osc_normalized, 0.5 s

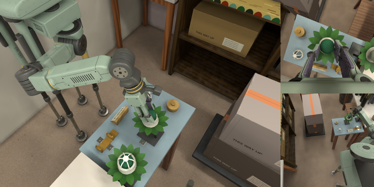R 767 -152 1010, 33 10 -94, 31 -95 1, 42. Base. Camera 960 -496 1669, -33 49 -81, 84 54 -1

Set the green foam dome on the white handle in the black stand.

[0.000, 0.000, 0.000, 0.012, 0.007, 0.000, 0.03, 0.000, 0.000, 0.000]
